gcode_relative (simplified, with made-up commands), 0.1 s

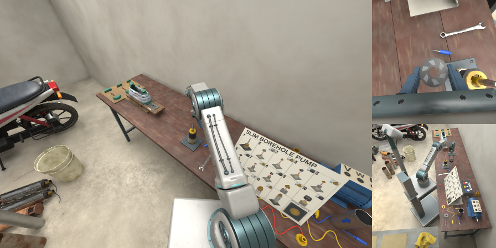R 624 75 142, -35 -38 -86, -73 68 0, 51. Base. Camera 3 156 793, 68 4 -73, 6 -100 0

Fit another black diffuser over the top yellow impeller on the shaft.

G91 G1 X-7.7 Y11.3 Z16.6 A0.0 B0.0 C0.0 S42.7
